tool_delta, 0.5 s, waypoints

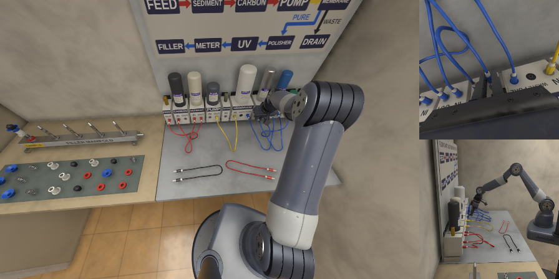R 287 596 581, -3 93 35, -100 0 -8, 13. Base. Head 23 54. Camera 678, 0 81 58, 100 0 0

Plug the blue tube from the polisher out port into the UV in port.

R480500508500500500487 B500500500 E499499
